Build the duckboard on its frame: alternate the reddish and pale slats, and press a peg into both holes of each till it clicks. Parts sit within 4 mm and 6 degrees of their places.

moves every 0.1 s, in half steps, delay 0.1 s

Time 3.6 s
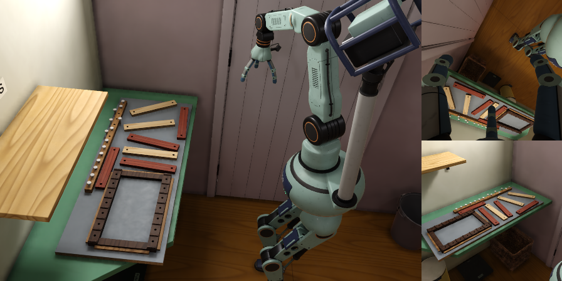C541 R570739639500600501500501400142t500418647i571541647m429541647e603646564

hold
R500504500
R502512499e500512500
R502522499e499526498
R503530501e498540497
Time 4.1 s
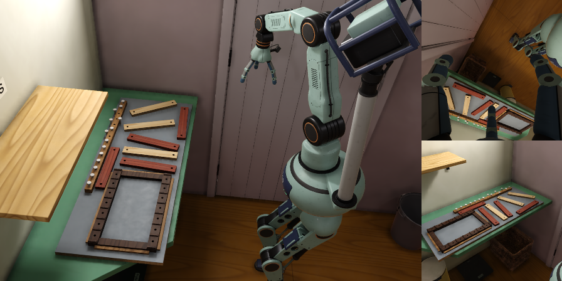C541 R569742639500600501500501400142t500418647i571541647m429541647e603647564

R503536501500500500500e498546497
R500546500e499548498
R497552499e497546502
R498546501e498542501
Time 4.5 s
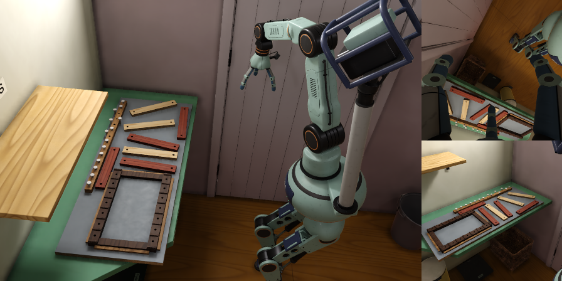C541 R570753639500600501500501400142t500418647i571541647m429541647e602659564

R498540501e499540498
R500538500e499540498
R500540500e499540498
R500538500e499540498
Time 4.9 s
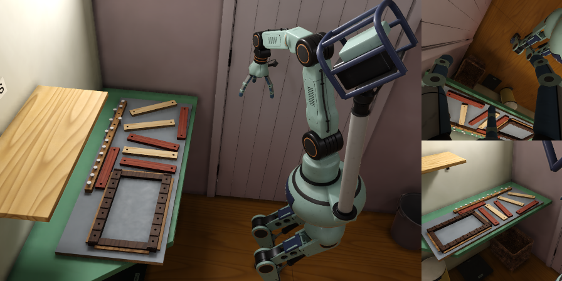C541 R570760639500600501500501400142t500418647i571541647m429541647e602666564

R498540501e497540499
R497544499e496540500
R497540499e496538497
R500536500e496538497
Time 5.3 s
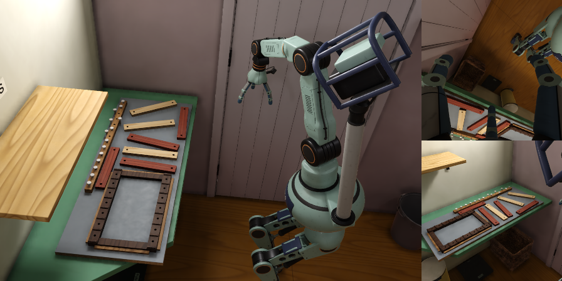C541 R569771639500600501500501400142t500418647i571541647m429541647e601677563

R500540500e495540498
R500540500e494542497
R500542500e494544497
R500542500e493544495
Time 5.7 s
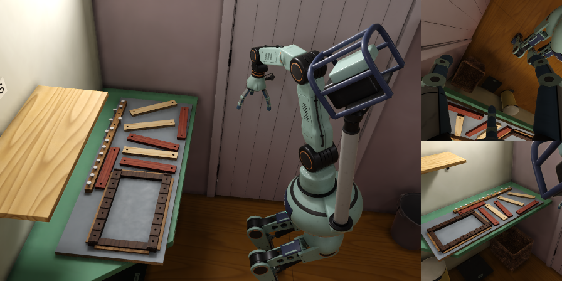C541 R569778639500600501500501400142t500418647i571541647m429541647e600683563

R498544501e491544496
R497542499e491544496
R499540498e490544494
R500540500e490544494
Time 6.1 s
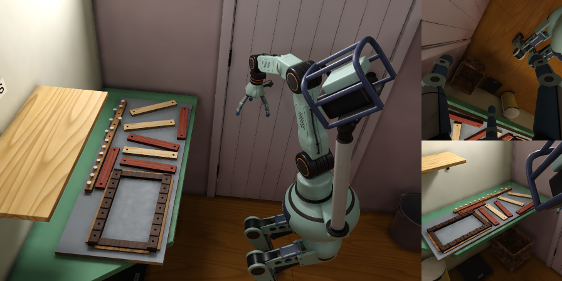C541 R569788639500600501500501400142t500418647i571541647m429541647e598693562

R501538502e490544494
R503532501e491544492
R502522499e492536491
Re497520495
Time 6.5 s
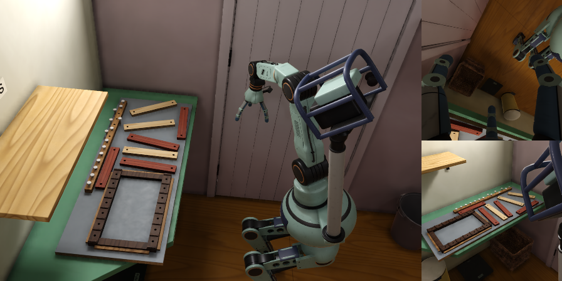C541 R569795639500600501500501400142t500418647i571541647m429541647e596703561

R500504500
hold
hold
hold
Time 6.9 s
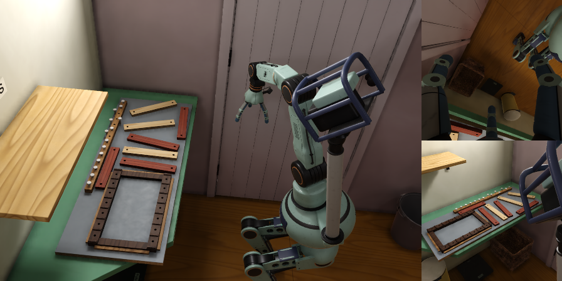C541 R570796639500600501500501400142t500418647i571541647m429541647e596705560

hold
B505499500
B514497501
B525494502
R497502502500500500500 B536492502
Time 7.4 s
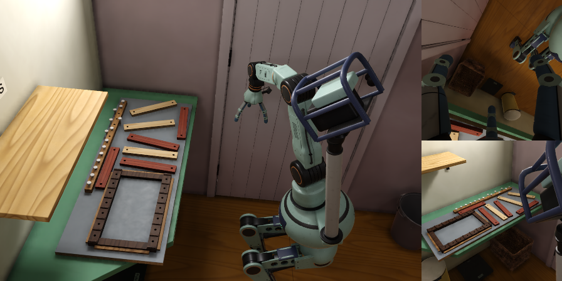C541 R567796639500600501500501400142t500418647i571541647m429541647e593705561

B545491502
B553489502
B558487503
B562486504
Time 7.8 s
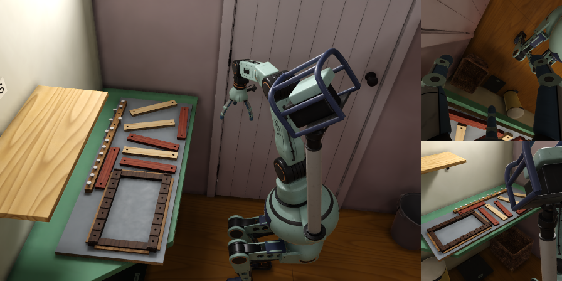C541 R545796643500600501501501400142t500418647i571541647m429541647e568705566

B564486504
B564487503
B562487503
B559487503
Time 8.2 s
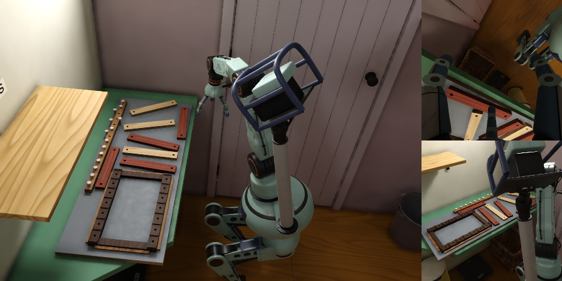C541 R519796648500600501502501400142t500418647i571541647m429541647e546705570

B554488503
B547490503
B538492502
B529494501
